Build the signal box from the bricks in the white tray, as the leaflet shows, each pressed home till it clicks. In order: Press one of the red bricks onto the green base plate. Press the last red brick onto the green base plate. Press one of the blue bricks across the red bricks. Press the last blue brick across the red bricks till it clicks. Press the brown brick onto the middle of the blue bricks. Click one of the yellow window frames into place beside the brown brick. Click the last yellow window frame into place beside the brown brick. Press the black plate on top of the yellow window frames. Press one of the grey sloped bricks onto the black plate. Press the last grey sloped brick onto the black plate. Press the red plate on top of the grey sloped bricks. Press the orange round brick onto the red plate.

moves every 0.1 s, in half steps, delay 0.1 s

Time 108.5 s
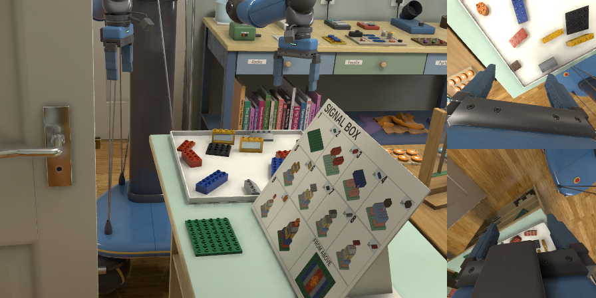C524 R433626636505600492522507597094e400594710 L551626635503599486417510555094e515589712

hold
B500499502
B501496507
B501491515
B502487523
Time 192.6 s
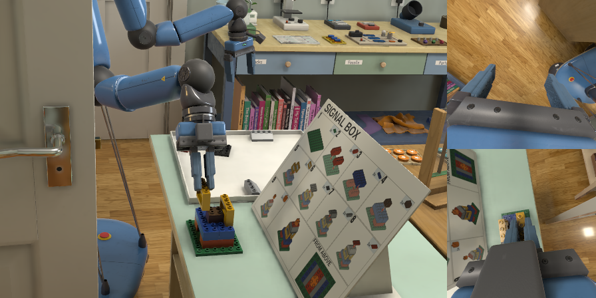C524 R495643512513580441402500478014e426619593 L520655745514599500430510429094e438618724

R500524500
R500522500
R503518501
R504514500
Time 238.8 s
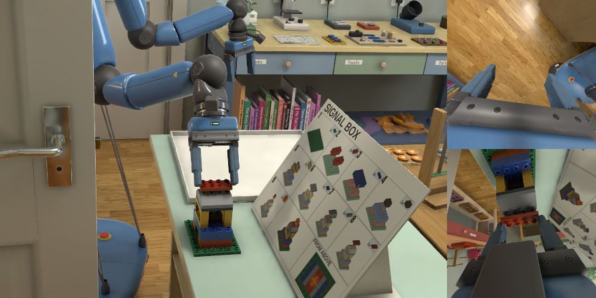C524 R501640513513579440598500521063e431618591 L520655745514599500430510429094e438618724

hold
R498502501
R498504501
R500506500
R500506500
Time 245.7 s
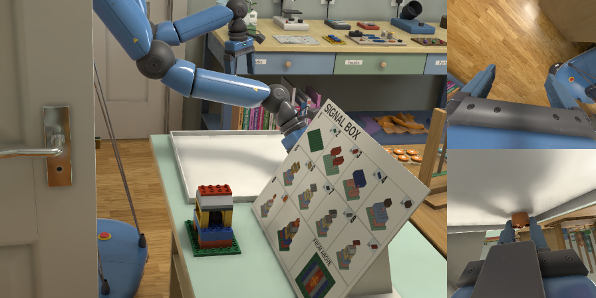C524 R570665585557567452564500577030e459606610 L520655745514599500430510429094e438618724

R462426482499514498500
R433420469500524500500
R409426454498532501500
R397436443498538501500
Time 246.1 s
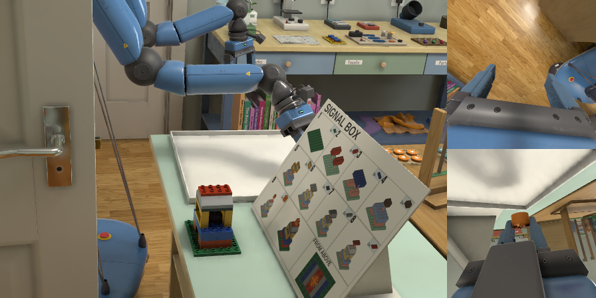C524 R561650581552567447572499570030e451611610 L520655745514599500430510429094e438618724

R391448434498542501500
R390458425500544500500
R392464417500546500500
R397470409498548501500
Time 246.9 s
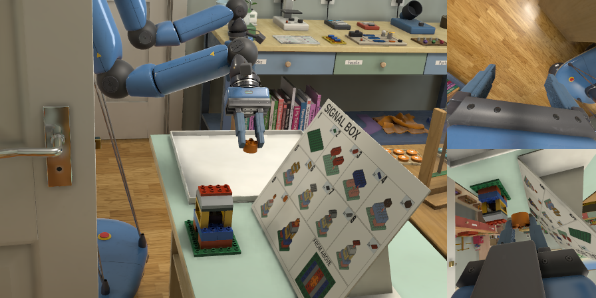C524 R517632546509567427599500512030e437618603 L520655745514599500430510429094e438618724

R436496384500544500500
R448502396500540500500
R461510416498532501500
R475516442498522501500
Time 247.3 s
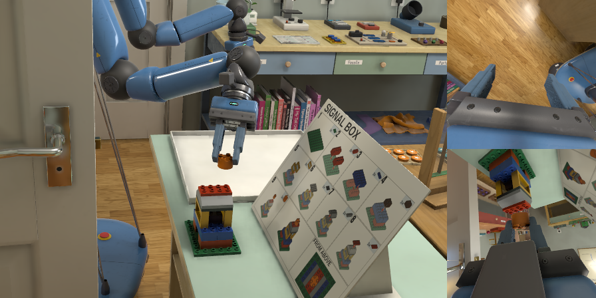C524 R503632521485568428598500479030e441615594 L520655745514599500430510429094e438618724

R486518466500512500500
R495514484
R498510497
R498506501
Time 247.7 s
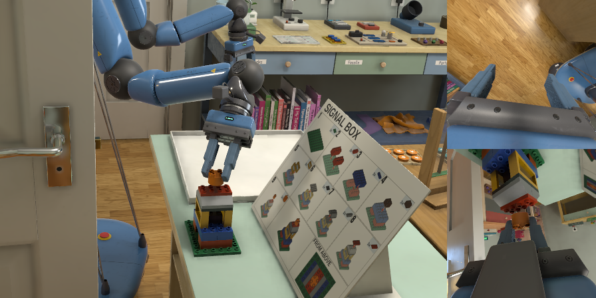C524 R499635513477567430595500469030e443613589 L520655745514599500430510429094e438618724

hold
hold
hold
R500502500
R500504500
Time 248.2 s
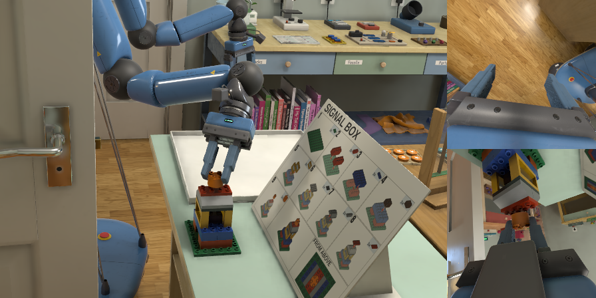C524 R499636513477567430595500469030e443613590 L520655745514599500430510429094e438618724

R500506500
R500506500
R500506500
R500508500
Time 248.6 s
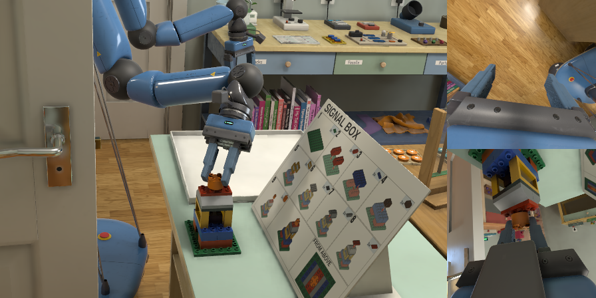C524 R499638513477567430595500469030e443613590 L520655745514599500430510429094e438618724

R500510500
R500512500
R500516500503500501500
R499516498
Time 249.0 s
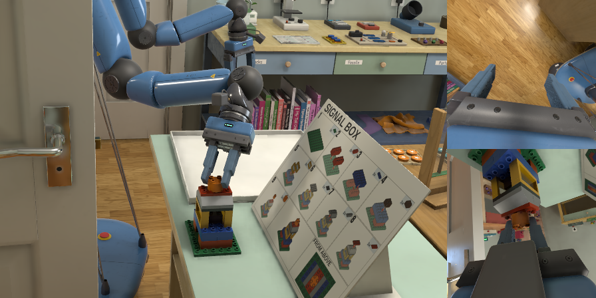C524 R499639513477567429595500469030e443613590 L520655745514599500430510429094e438618724

R499522498
R499526498506498501500
R499528498
hold
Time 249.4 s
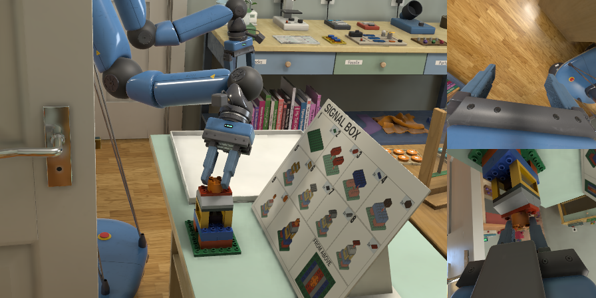C524 R499639513477567430595500469030e443613589 L520655745514599500430510429094e438618724

hold
R499516498503500501500
R500504500501500502521
R500502500
hold
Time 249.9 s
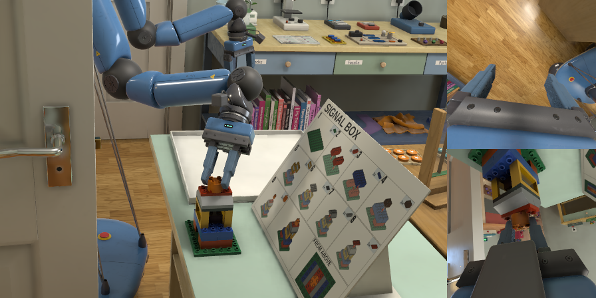C524 R499639513477567429595500469030e443613590 L520655745514599500430510429094e438618724

hold
hold
hold
hold
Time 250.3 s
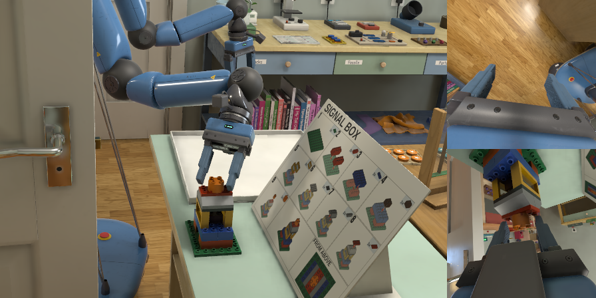C524 R499639513477567430595500469051e443613590 L520655745514599500430510429094e438618724

hold
R500484500
R498466501
R491452508
R481442519499500498540
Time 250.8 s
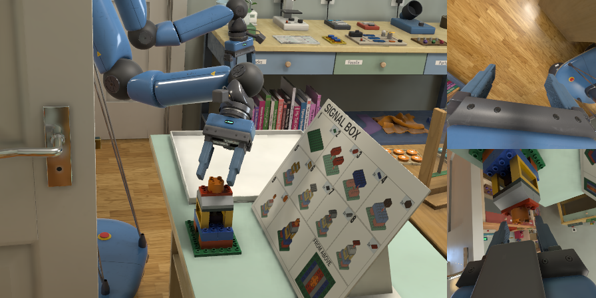C524 R499636513477567430595500469051e443613590 L520655745514599500430510429094e438618724

R459438540500500500540
R438438559500500500540
R432452565500502500540
R436466560500502500540
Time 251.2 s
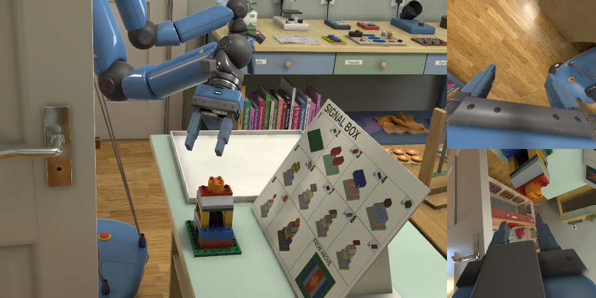C524 R491622521478567430595500470051e438616594 L520655745514599500430510429094e438618724

R453478545499502503531
R471488528
R487496513500500500500
R495500503500500500500
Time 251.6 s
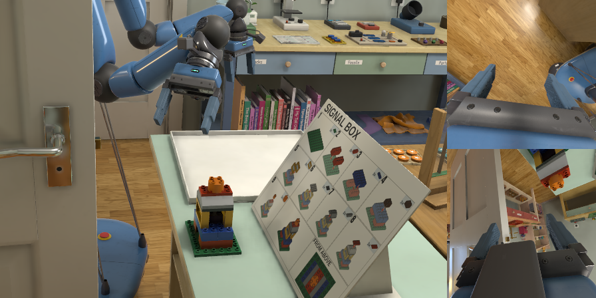C524 R480617531477567430595500469091e430619599 L520655745514599500430510429094e438618724

hold
hold
hold
hold
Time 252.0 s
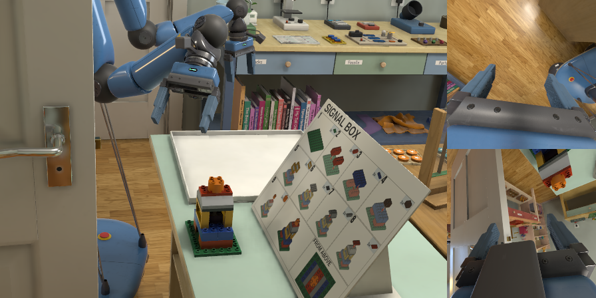C524 R479617532477567430595500469094e430619599 L520655745514599500430510429094e438618724

hold
hold
hold
hold
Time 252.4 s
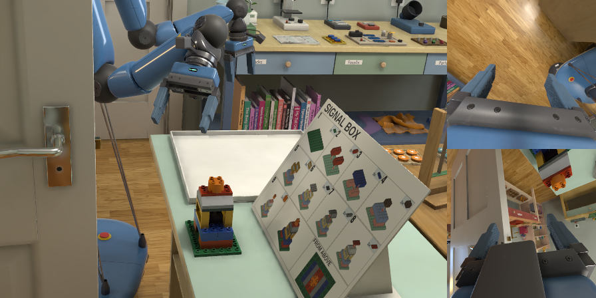C524 R479617532477567430595500469094e430619599 L520655745514599500430510429094e438618724

hold
hold
hold
hold
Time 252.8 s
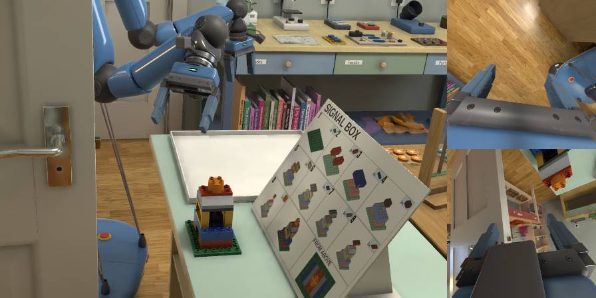C524 R479617532477567430595500469094e430619599 L520655745514599500430510429094e438618724

done
